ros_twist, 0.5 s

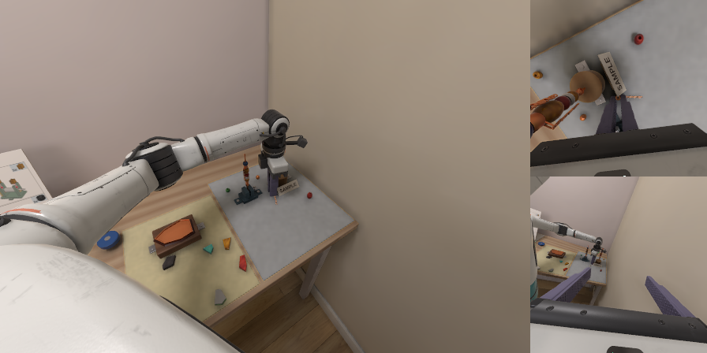R 279 -335 488, 67 66 -34, 74 -62 26, 128. L 575 235 15, 0 0 -100, -72 -69 0, 11. Base. Head 28 43. Camera 144 39 519, 65 34 -68, 46 -89 0

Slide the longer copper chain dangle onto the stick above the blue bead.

right_twist: {linear: {x: 0.000, y: 0.000, z: 0.000}, angular: {x: 0.00, y: 0.00, z: 0.00}}
right_gripper: {position: 0.128}
left_twist: {linear: {x: -0.015, y: 0.008, z: 0.086}, angular: {x: 0.00, y: 0.00, z: 0.43}}
left_gripper: {position: 0.008}
cmd_vel: {linear: {x: 0.000, y: 0.000}, angular: {z: 0.000}}
head: {pan: 0.00, tilt: 0.00}
